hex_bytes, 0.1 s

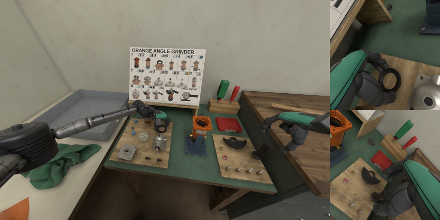R 365 312 223, 0 100 -1, -4 1 100, 60, tips 15 9 125, 24 84 125, 6 84 126, -10 40 66, -22 39 59. L -19 501 440, -1 100 0, -74 -1 -67, 51, tips 15 -13 124, 24 -80 125, 7 -80 125, -10 -40 59, -21 -40 54. Base. Head 0 31. Camera 516, 0 64 77, 100 0 0

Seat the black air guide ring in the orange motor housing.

8008008008008008005F08008008008008008008008008008008008008008008008098067BD8008008009EA80081A80D8067EA80A8007F380C800800800800800800800800800800800
